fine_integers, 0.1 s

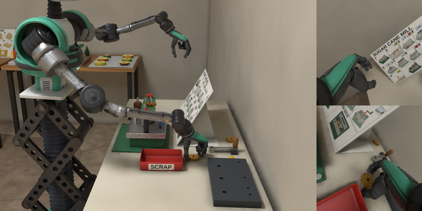R 621 -194 14, 0 1 -100, 77 64 1, 59, tips 15 10 124, 24 84 125, 6 84 125, -10 40 67, -22 39 60. L 561 350 336, 0 0 -100, -100 1 0, 38, tips 16 -20 124, 24 -73 126, 6 -73 125, -10 -40 66, -22 -40 59. Base. Camera 538 -1520 692, -5 94 -33, 100 5 0
62121,-19425,1446,-13249,-28470,-165,5891,1516,996,12418,2356,8380,12520,607,8393,12503,-1013,4034,6656,-2172,3934,5965,56073,34957,33593,22035,-22339,-7,3788,1558,-2007,12417,2359,-7313,12554,617,-7277,12491,-969,-3987,6604,-2158,-3953,5907,0,0,0

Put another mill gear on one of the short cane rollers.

62119,-19436,1409,-13252,-28473,-170,5321,1515,1388,12417,2355,7980,12520,607,7995,12503,-1014,4033,6662,-2176,3965,5891,56078,34969,33586,22035,-22338,-11,3789,1546,-2018,12418,2357,-7318,12552,619,-7282,12487,-972,-3980,6604,-2138,-3955,5913,-2,9,3
